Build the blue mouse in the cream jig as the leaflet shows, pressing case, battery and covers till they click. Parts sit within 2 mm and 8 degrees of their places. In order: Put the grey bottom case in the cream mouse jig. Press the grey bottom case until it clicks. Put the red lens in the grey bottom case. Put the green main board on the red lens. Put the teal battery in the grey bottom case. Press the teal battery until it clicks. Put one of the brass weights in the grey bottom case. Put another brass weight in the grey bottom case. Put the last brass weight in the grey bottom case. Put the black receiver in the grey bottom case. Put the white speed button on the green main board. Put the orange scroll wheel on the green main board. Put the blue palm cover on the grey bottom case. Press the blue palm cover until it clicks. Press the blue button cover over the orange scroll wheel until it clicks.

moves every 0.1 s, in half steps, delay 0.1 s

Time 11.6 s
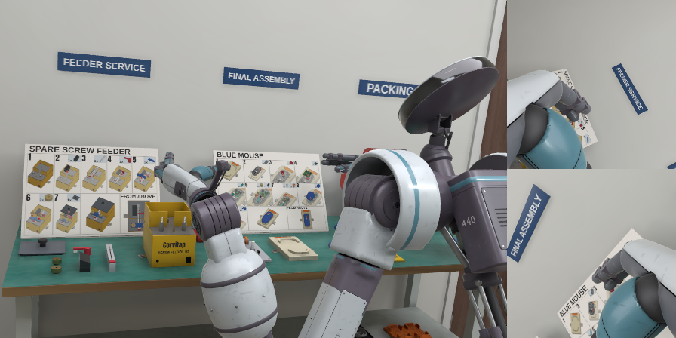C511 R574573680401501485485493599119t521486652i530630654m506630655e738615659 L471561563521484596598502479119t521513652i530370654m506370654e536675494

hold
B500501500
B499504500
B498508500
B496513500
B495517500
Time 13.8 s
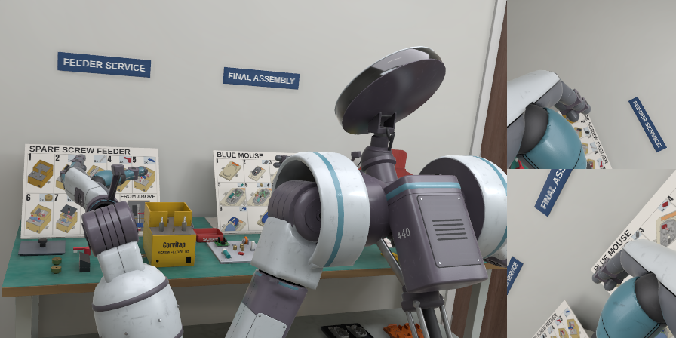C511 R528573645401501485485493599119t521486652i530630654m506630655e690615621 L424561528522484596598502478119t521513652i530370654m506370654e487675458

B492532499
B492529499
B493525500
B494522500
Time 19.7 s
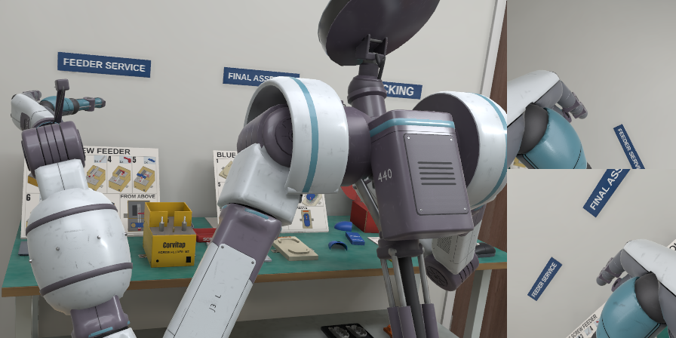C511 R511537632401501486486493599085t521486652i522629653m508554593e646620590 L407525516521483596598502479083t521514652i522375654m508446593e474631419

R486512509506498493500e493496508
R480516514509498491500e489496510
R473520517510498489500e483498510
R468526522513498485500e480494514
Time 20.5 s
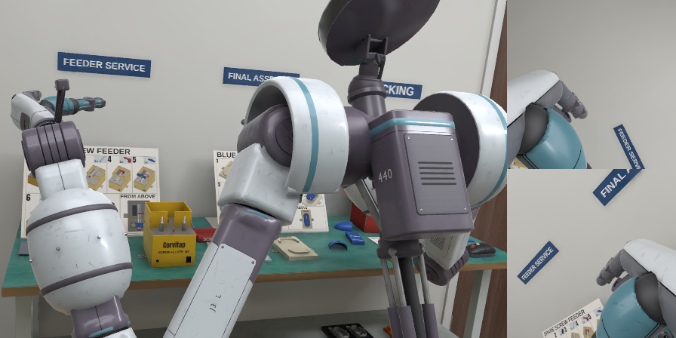C511 R499547639404521483479480596085t521486652i522629653m508554593e639618596 L407525516521483596598502479083t521514652i522375654m508446593e474631419

R444550531526492475500e464486526
R441552530529490473500e462484527
R439558531530488470500e460484528
R439558531532486470500e456478529
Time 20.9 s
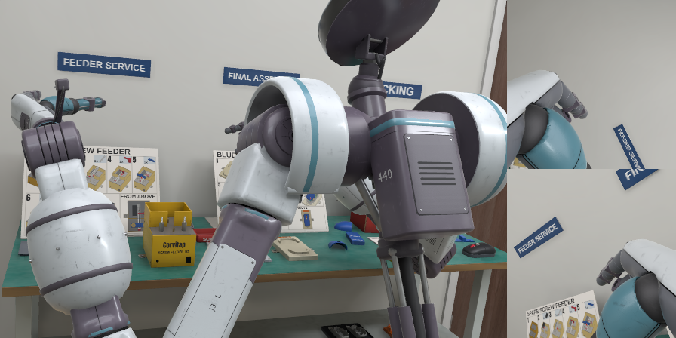C511 R488558645410541483468467589085t521486652i522629653m508554593e631615601 L407525516521483596598502479083t521514652i522375654m508446593e474631419

R437562531534484469500e454476530
R437566531536484468500e454476530
R439566531538482467500e453474531
R439566531539480466500e453470531
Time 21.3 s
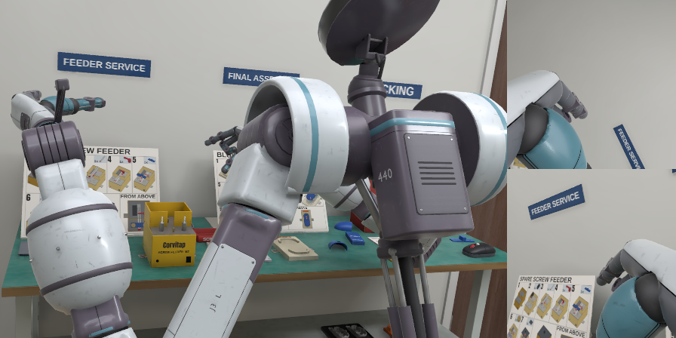C511 R475572652424563487450455574085t521486652i522629653m508554593e622610607 L407525516521483596598502479083t521514652i522375654m508446593e474631419

R444566531540480468500e453468531
R446566532540478468500e454466528
R451564532540476468500e453466526
R454560535542476467500e453462526
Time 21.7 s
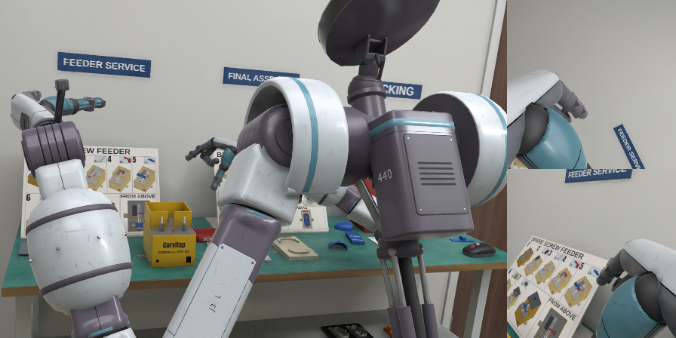C511 R466585657439579496432451555085t521486652i522629653m508554593e614605612 L407525516521483596598502479083t521514652i522375654m508446593e474631419

R459560535541476470500e455462526
R464552537539474471500e456462525
R469548537539474471500e457462522
R473546537538474473500e458462519
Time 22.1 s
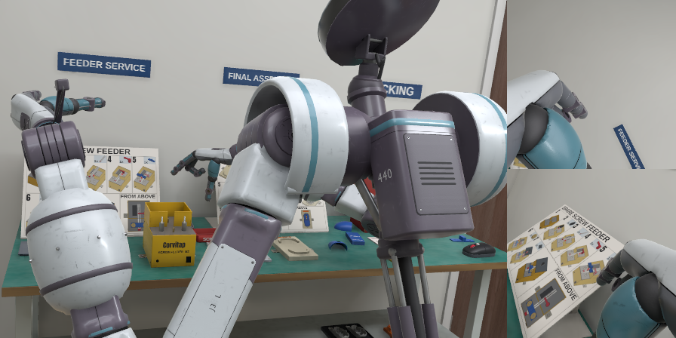C511 R457599666459590513413457523085t521486652i522629653m508554593e603595618 L407525516521483596598502479083t521514652i522375654m508446593e474631419

R476540538536476474500e462460518
R481534540535476475500e464462517
R486530540533476476500
R488526536530478479500
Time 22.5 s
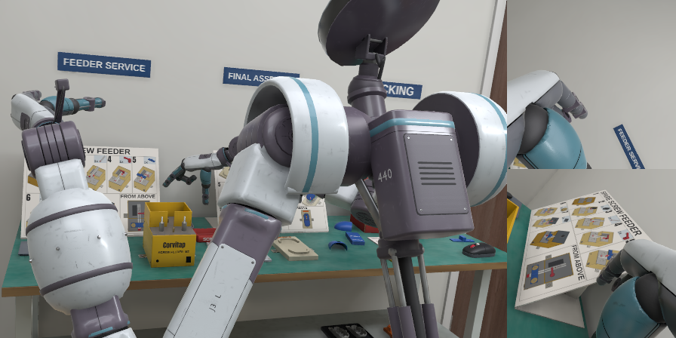C511 R453607675472591531404471497085t521486652i522629653m508554593e595587622 L407525516521483596598502479083t521514652i522375654m508446593e474631419

R492520535526480481500
R493516532525482482500
R494512529523482483500
R495512527520484486500 L500500500
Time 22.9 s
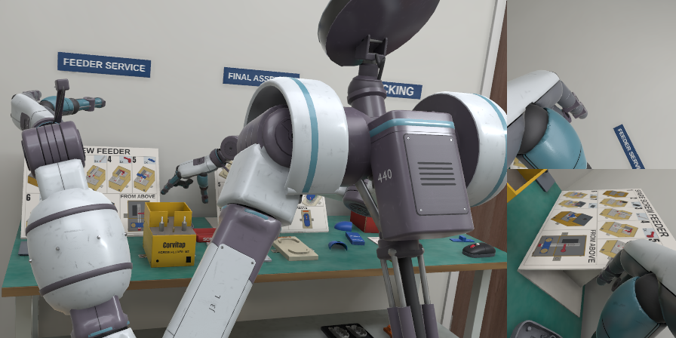C511 R451611683478587545403487479085t521486652i522629653m508554593e589581624 L407525516521483596598502479083t521514652i522375654m508446593e474631419

R498508525516488488500
R499506522513490490500
R499504516509492491500
R501502511506494495500
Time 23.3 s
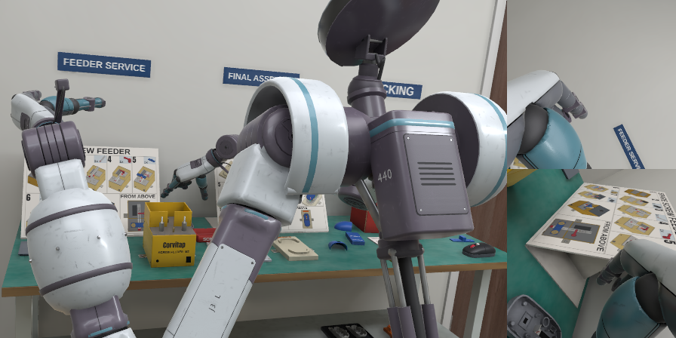C511 R450613688481583552405497470085t521486652i522629653m508554593e586578624 L407525516521483596598502479083t521514652i522375654m508446593e474631419

R500500504505498497500
hold
R500500500
hold
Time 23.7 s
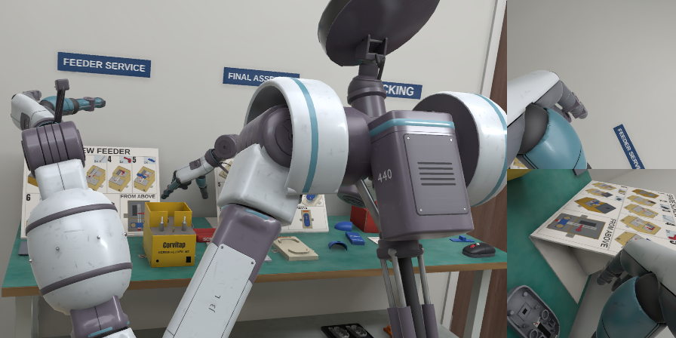C511 R450613689482582555405500468085t521486652i522629653m508554593e586577624 L407525516521483596598502479083t521514652i522375654m508446593e474631419

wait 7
R501522502t500501500i499492502e501502497
R503546501t500504501i500489502
R505572502t500507501i500486501 L500500500498500501500
R505580502498498501500t500510501i500488500
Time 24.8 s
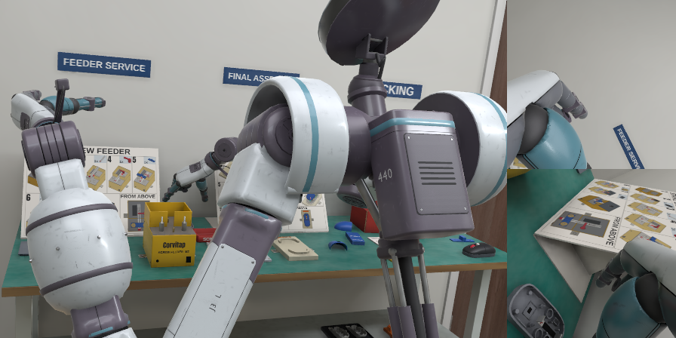C511 R451617689482582555405500468080t522488652i521623654m508554593e586578624 L407525516521483596598502479083t521514652i522375654m508446593e474630419

R505570502t500511501i500489500
R503548501t500511500i500490500
R502526499t500511500 L500500500
Rt500511500i500495500
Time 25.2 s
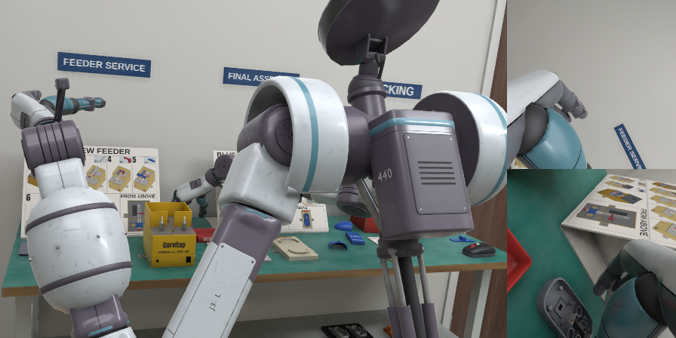C511 R451631690481582554405500467060t522500653i522608654m508554593e585585621 L407525516521484596598502479083t521514652i522375654m508446593e474630419

Rt500502500i500498500
Rt500508500i501488500m500500498
Rt499500500i500499500m500500499
Rt499504500
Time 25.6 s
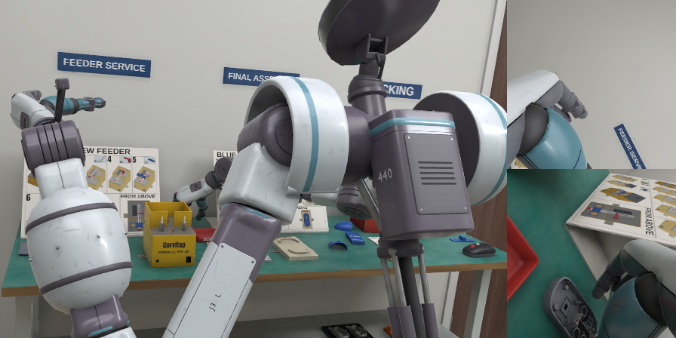C511 R452632690481582554405499468045t522511653i522598655m508554592e585585621 L407525516522484596598502479083t521514652i522375654m508446593e474630419

Rt500503500i499505500m500500501
R498506501t500503500
R498510501
R500512500
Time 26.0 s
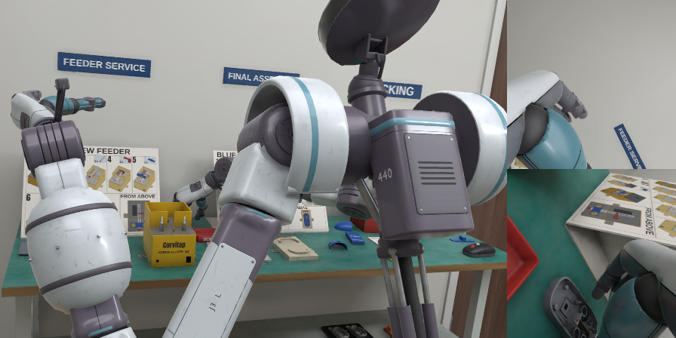C511 R451633690481582554405499468044t521514653i521602654m508554593e585585620 L407525516522484596598502479083t521514652i522375654m508446593e474630419

R500512500
R500512500
R499512498
R500512500
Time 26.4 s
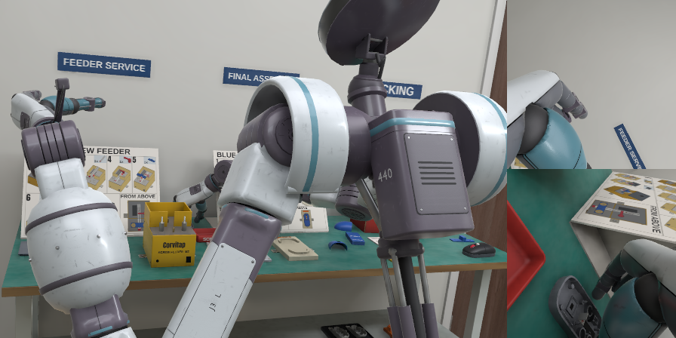C511 R451635690481582554405500468044t521514653i521602654m508554593e585586620 L407525516522484596598502479083t521514652i522375654m508446593e474630419

R500514500499500498500
R500512500
R500500500500500500500
Rt501500500
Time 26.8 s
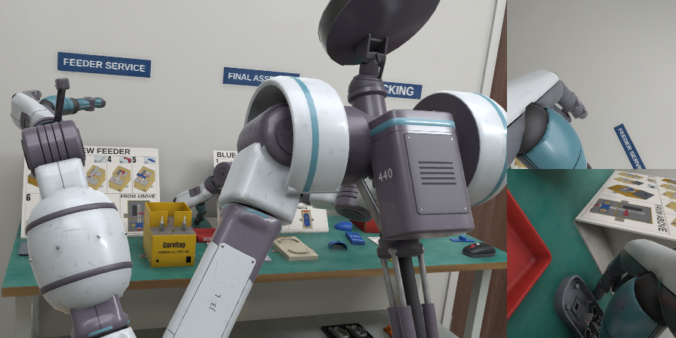C511 R451637690482582554405500467044t520514653i521602654m508554593e584587619 L407525516522484596598502479083t521514652i522375654m508446593e474630419

hold
hold
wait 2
R498502501
R496504502
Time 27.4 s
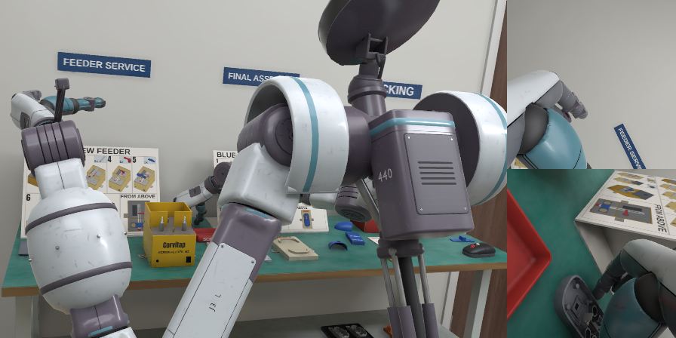C511 R451637690481582554405500468044t521513653i521602654m508554593e584587619 L407525516522484596598502479083t521514652i522375654m508446593e474630419

hold
Rt501501499
Ri500501500
hold
Rt501503500i500498500 Lt500499500i499502500
Rt500506501i500495500 Lt500495501i499506500
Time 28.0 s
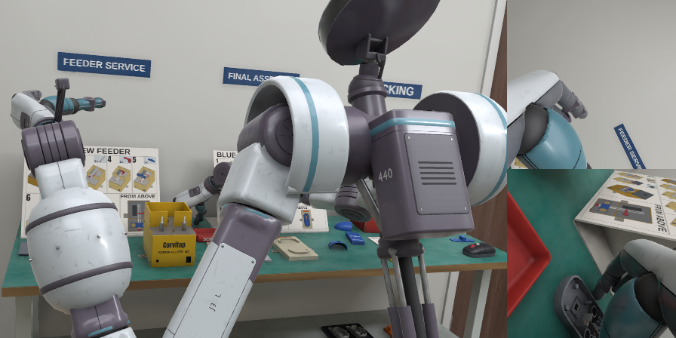C511 R451637690481582554405500467044t521514652i521601654m508554593e584587619 L407525516522484596598502478083t521514652i522375654m508446593e474630419

Lt500492501i500508500
Ri501495500 Lt500490501i500507499
Rt501504500i501495500 Lt500490500
Rt501504500 Lt500489500i500505499
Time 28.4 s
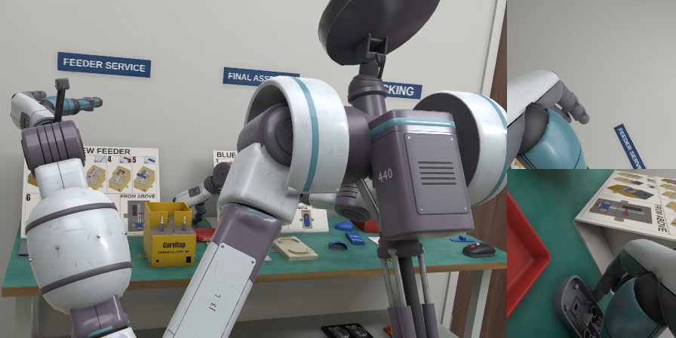C511 R451637690481582554405500468038t520518653i521598654m508554593e584587619 L407525516521484596598502479069t522506653i522386656m508446593e474630419

Rt501504500i500495500 Lt500489500i500507500
Rt501502500i500497500 Lt500489500i500510496
Rt501508499i501491499m500500497 Lt500490497i501511491
Rt502515498i502485498m500499496 Lt501489490i502510486
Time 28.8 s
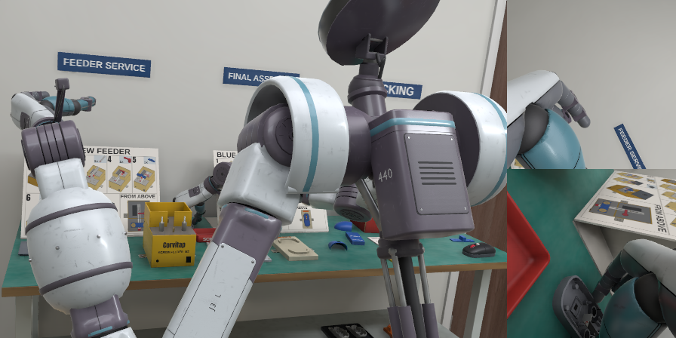C511 R451637690481582554405500467036t520519653i521596655m508554593e584587619 L407525516522484596598502479049t522491653i522397653m508446593e474630419

Rt502516498i502483498 Lt502489483i503509484
Rt502517498i502482498m500500496 Lt502491483i502509489
Rm500500496 Lt501493489i501509495
Rm500500496 Lt500493495i501510499
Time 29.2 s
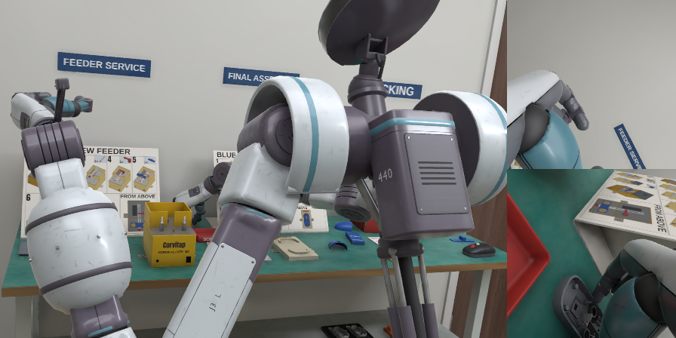C511 R451637690481582554405500467033t521521653i521595655m508554588e584587619 L407525516522484596598502479028t524477636i525410635m508446593e474630419

Rt502517497m500500496 Lt500491499i501511500
Lt500492500i501510500
Rm500500496 Lt500494500i500505500
Lt500493500i500503500
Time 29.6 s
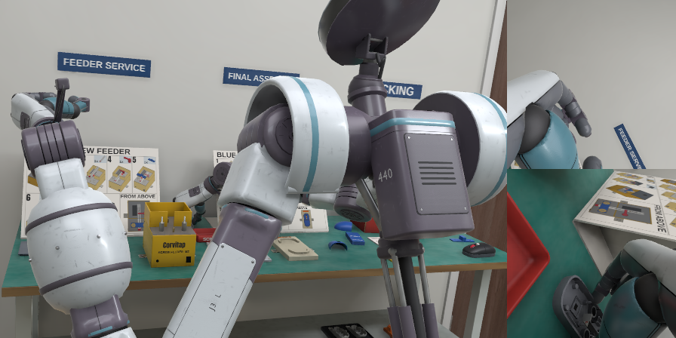C511 R451637690481582554405499467033t521521653i521595655m508554583e584587619 L407525516522484596598502479013t524467633i526423635m508446593e474630419

Rm500501497 Lt500492500
Lt500502499i500503499
Lt500503500i500501500
Rm500501499 Lt500501500
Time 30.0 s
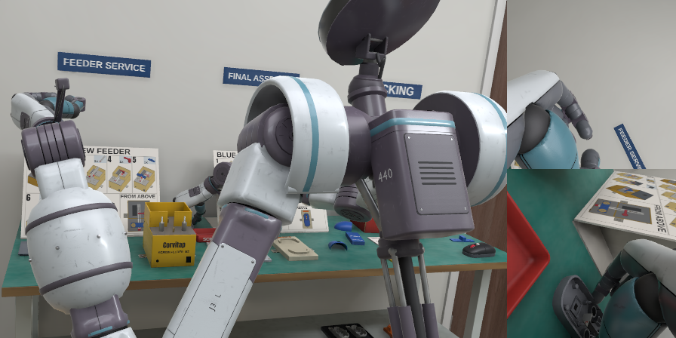C511 R451637690481582554405499467033t521521653i521595655m508555580e584587619 L407525516522484596598502479007t524463633i527425635m508446593e474630419

Lt500497500
Lt500496500
Lt500498499i500502499
Lt501496498i501505498m500500497
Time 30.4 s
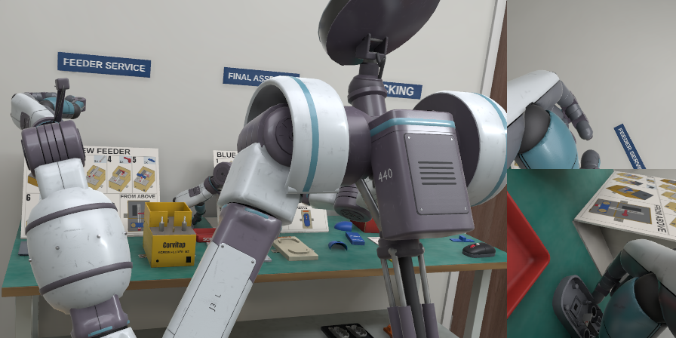C511 R451637690481582554405499467034t521521653i521595655m508556579e584587619 L407525516522484596598502479005t524461633i527425635m508446593e474630419

R500500500 Lt500498500i500499500m500499500
R500478500 Lt500498500i500501500m500500499
R503452496500502500500 Lt500500501i500497501m500500502
R518434481500514500500 Li500499501
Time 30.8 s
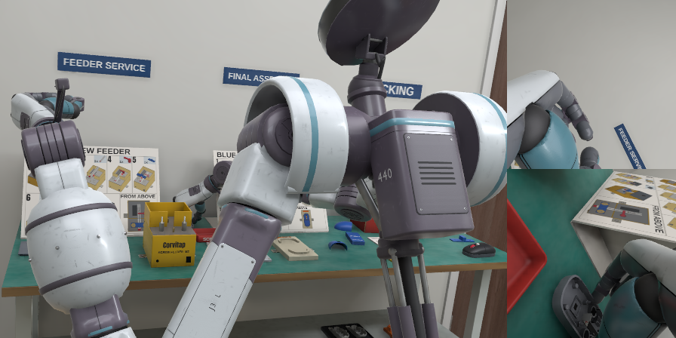C511 R451634690481582554405500468034t521521653i521595655m508556579e584586620 L407525516522484596598502478002t524459633i527426635m508445592e474630419

R532442461499526498500
R544464448502534499500
R547488440500538500500
R550504437500540500500
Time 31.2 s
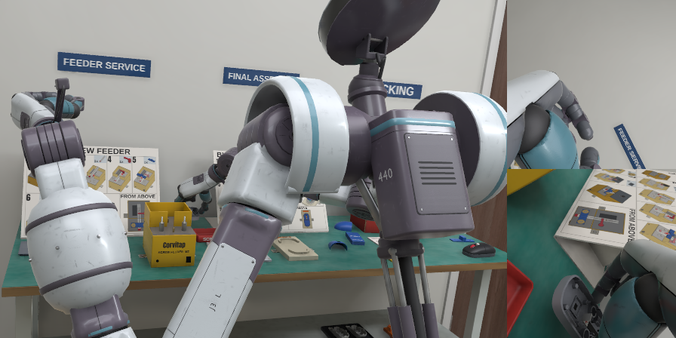C511 R458624682492582557401500486034t521521653i521595655m508556579e593586622 L407525516522484596598502478003t524459633i527425636m509446593e474630419

R549500440499540498500
R549500440501540497500
R550500441501540497500
R551502439502540499500
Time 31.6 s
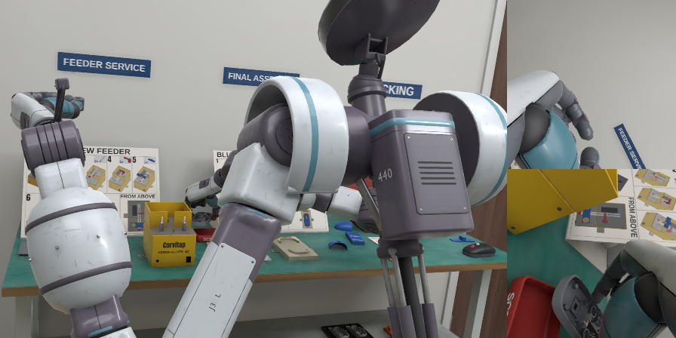C511 R471624668509582556401500517034t521521653i521595655m508556579e602597616 L407525516522484596598502478003t524459633i527425636m509446593e474630419

R551500439500540500500
R551502439499542498500e501530479
R550502441500542496500e494524483
R548502442500540496500
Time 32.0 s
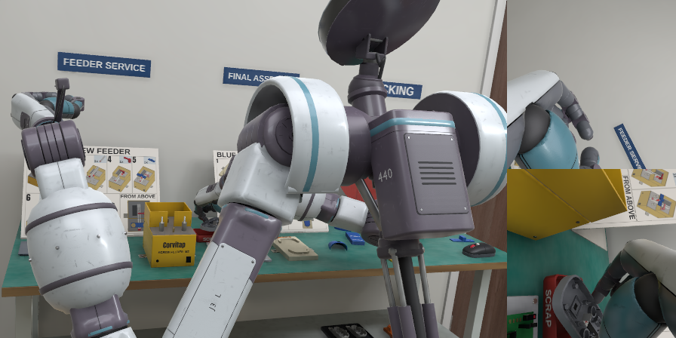C511 R481624657522583552409499541034t521521653i521595655m508556579e604603613 L407525516522484596598502478003t524459633i527425636m509446593e474630419

R547502445500540496500
R544500453501542497500t500517498
R543500460501542497500
R542502467498540496500
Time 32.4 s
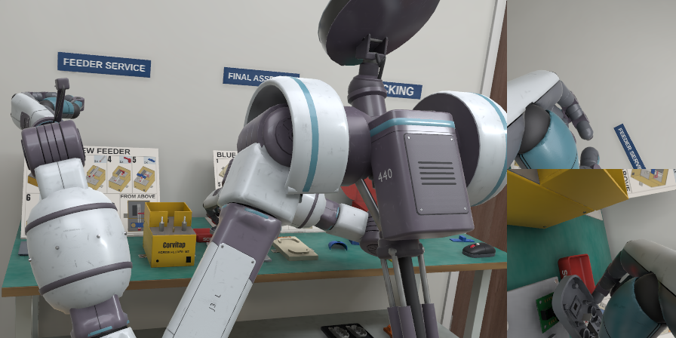C511 R492624646537583543426499567034t521521653i521594655m508556579e602610607 L407525516522484596598502478003t524459633i527425636m509446593e474630419

R542502472498540496500
R540502477500540496500e476510487
R535500481500538496500e476506491
R522500490498526496500
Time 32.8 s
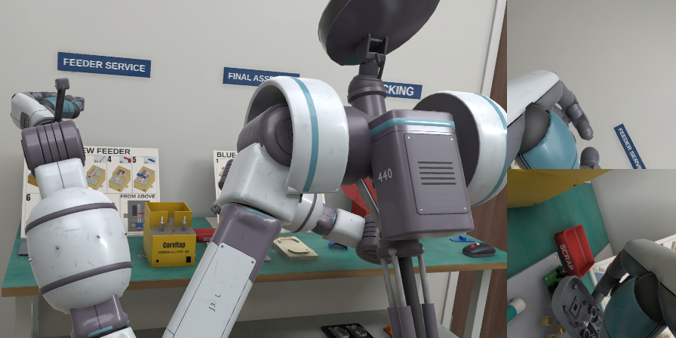C511 R500624641546583532444499583034t520521653i521594655m508556579e600612605 L407525516522484596598502479003t524459633i527425636m509446593e474630419

hold
R500502500
hold
hold
